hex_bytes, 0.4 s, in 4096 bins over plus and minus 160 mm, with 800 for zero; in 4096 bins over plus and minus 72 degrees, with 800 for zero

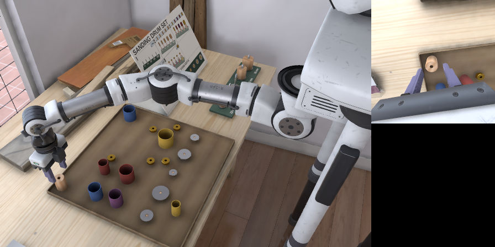R -394 869 662, 0 100 0, 33 0 94, 49. Base. Camera 952, 1 70 71, 100 -1 0

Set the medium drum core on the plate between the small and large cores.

8037E48BD8008008008D4800800800
